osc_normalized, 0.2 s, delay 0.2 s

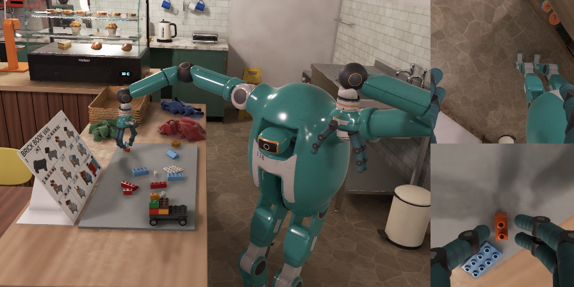R 304 -705 47, 0 1 -100, 99 13 0, 27, tips 0 -23 146, 12 22 146, -12 22 146. L 286 319 340, 0 0 -100, 0 -100 0, 126, tips 0 75 145, 12 -74 147, -12 -74 147. Base. Camera 1292 769 807, -68 -62 -39, -69 72 5

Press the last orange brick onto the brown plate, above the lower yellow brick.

[0.000, -0.003, -0.014, 0.000, 0.000, 0.000, 0.56, 0.000, 0.000, 0.000, 0.000, 0.000, 0.000, 0.000, 0.000, 0.000, 0.000, 0.000, 0.000, 0.000, 0.000, 0.000, -1.00, 0.000, 0.000, 0.000, 0.000, 0.000, 0.000, 0.000, 0.000, 0.000, 0.000, 0.000, 0.000]
